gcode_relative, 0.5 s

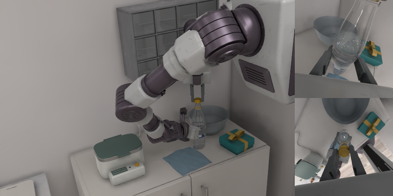R 492 18 1026, 0 0 -100, -54 -84 0, 30. L 495 10 887, 37 -84 -40, -91 -41 0, 56. Camera -528 642 1607, 85 -33 -42, -40 -91 -10

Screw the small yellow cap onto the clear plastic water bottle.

T1 G91 G1 X0.3 Y-0.5 Z-8.8 A0.0 B0.0 C0.0 S0.1
T2 G91 G1 X0.0 Y0.0 Z0.0 A0.0 B0.0 C0.0 S52.0
